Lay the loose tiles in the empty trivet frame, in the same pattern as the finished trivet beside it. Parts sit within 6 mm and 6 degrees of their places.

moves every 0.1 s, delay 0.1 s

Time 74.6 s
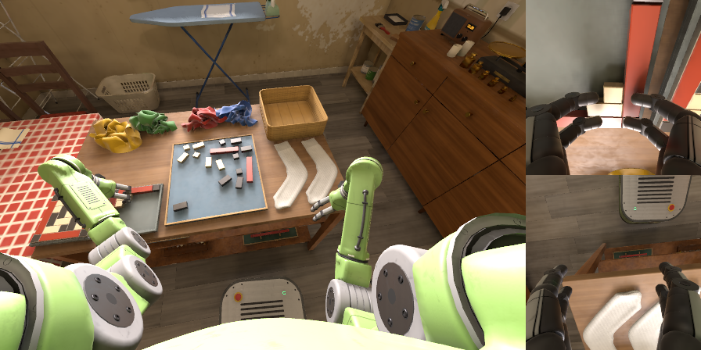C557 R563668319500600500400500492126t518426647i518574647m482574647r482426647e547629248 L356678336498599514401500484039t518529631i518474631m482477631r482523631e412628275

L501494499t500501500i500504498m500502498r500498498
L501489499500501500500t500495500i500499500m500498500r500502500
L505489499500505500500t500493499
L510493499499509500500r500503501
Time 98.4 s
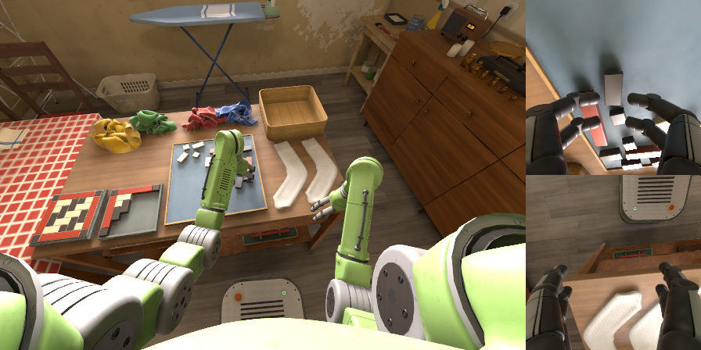C557 R563668319500600500400500492126t518426647i518574647m482574647r482426647e547629248 L473677363501599514400500510033t518525630i518475630m482475630r482525631e457634281

hold
L500500499
L500504499
L500508500t500498500i500502500m500502500r500498500
L500509499499500500500t500497499i500503499m500503499r500497499
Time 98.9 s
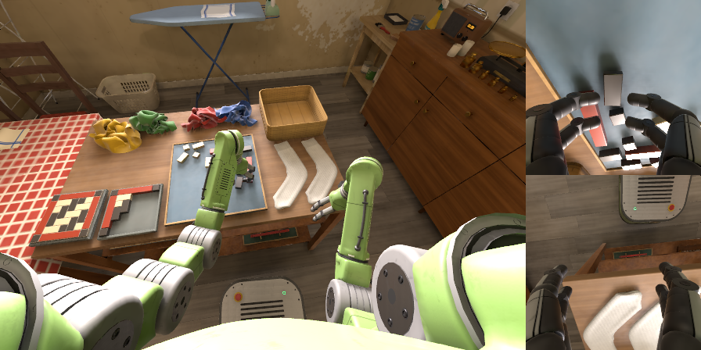C557 R563668319500600500400500492126t518426647i518574647m482574647r482426647e547629248 L473677363501599514400500510033t518525630i518475630m482475630r482525631e457634281

L500507499t500497500i500502500m500502500r500498500
L500504499t500496500i500505500m500504500r500495500
Lm500504501
Lt500497500i500505500m500504500r500495500
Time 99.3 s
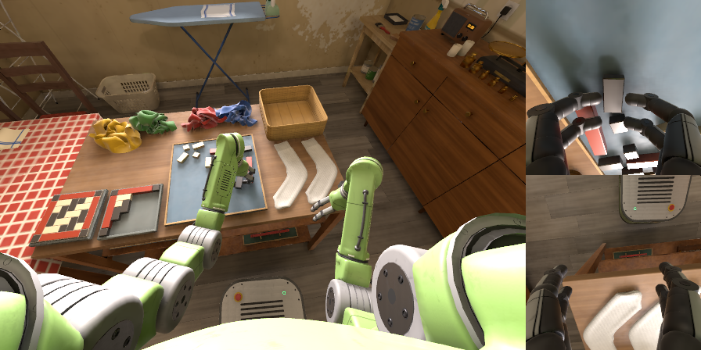C557 R563668319500600500400500492126t518426647i518574647m482574647r482426647e547629247 L473681363501599513400500510027t518521630i518478630m482478630r482522630e457635281

Lt500498500i500505500m500504500r500495500
Lt500497500i500502500m500505500r500495500
Lt500502500i500499500r500495500
Li500499500m500505500r500495500
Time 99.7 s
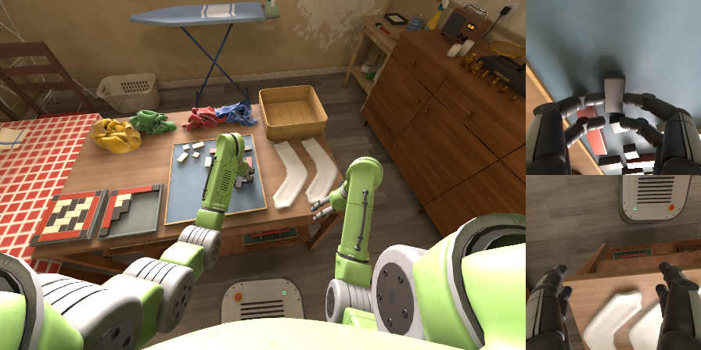C557 R563668319500600500400500492126t518426647i518574647m482574647r482426647e547629248 L473681363501599513400500510021t518519631i518482631m482483630r482516630e457635281

Lm500505500r500495500
Lm500505500r500495500
L500500499m500505500r500495500
Lm500505500r500495500
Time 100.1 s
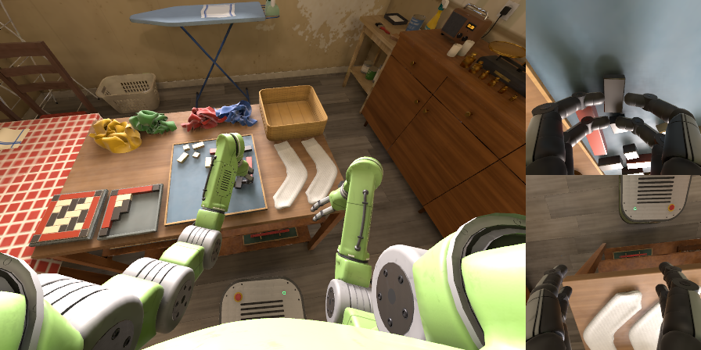C557 R563668319500600500400500492126t518426647i518574647m482574647r482426647e547629247 L473681363501599513400500510024t518521630i518481631m482488630r482510630e457635281

Lm500505500r500495500
Lm500505500r500497500
Lt500495499i500503498m500502498r500498498
Lt500493498i500507497m500505496r500494496
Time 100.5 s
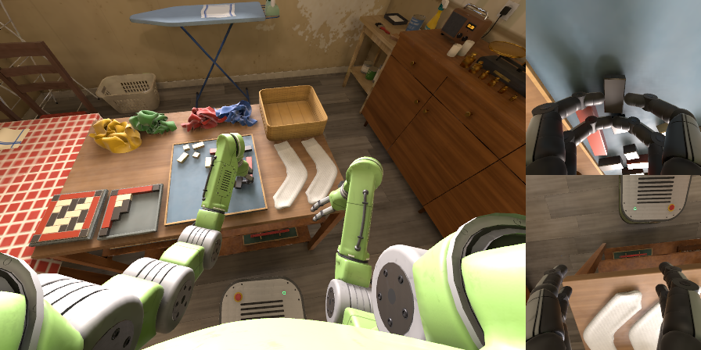C557 R563668319500600500400500492126t518426647i518574647m482574647r482426647e547629248 L473681363501599513400500510024t518521630i518481631m482493631r482506631e457635281

Lt500493497i500509496m500507494r500493494
L499498499t500496499i500505499m500503498r500496498
L499493499i500506498m500504498r500496498
L498485499t500496498i500507497r500495497
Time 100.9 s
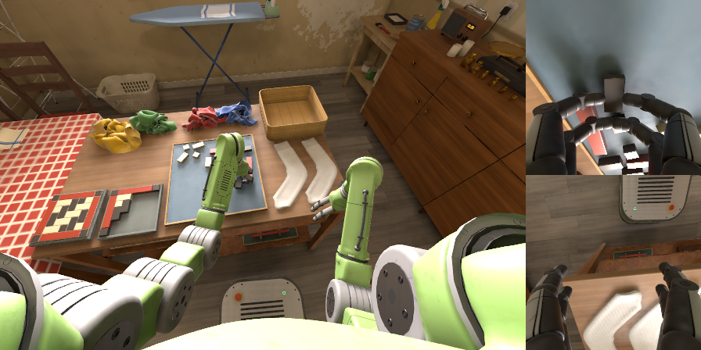C557 R563668319500600500400500492126t518426647i518574647m482574647r482426647e547629248 L473680363501599513400500510020t518518630i518482630m482493630r482505630e457635281

L492480498t500493497i500510496m500508496r500492496
L484479496500498500500
L472485493500497500500t500492496i500511495m500509495r500491495
L460492491500497500500
